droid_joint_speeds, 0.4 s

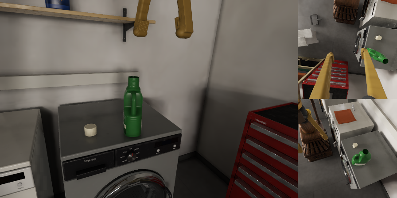R joints -11 9 84 0 88 -5, 712 131 477, 0 -1 -100, -27 96 -1, 126. Camera 477 -267 457, 45 83 -33, 89 -46 6

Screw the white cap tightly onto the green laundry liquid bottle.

[-0.32, -0.01, 0.24, 0.01, -0.23, -0.87, 0.18]
